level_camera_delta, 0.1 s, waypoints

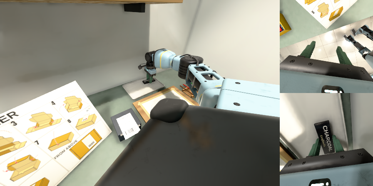R 81 471 674, -1 100 0, -43 0 90, 39. L -358 203 -156, -16 98 13, 99 17 -4, 71. Base. Head -51 43. Camera 487, 0 68 74, 100 0 0

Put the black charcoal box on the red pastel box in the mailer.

R490440460500500500498 L500500500501501499500 B500500500 E502501
